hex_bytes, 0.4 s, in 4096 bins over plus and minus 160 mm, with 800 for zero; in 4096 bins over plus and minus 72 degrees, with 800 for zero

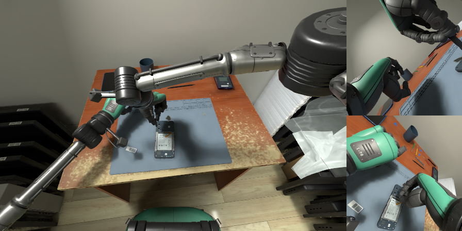R -68 411 294, 16 97 -18, 10 17 98, 0, tips 15 36 125, 21 47 122, 4 51 123, -9 33 67, -19 34 62. L -161 435 407, 24 63 74, -37 76 -53, 11, tips 17 -29 106, 18 -65 108, 7 -44 74, -10 -40 66, -21 -39 60. Base. Head 0 44. Camera 1257, 0 80 60, 100 0 0

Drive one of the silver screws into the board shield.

7FF8087FD82F81F8C5FFF800800800800800800800800800800800800800800800800800800800800800E24800800800800800800800800800800800800800800800800800800800800
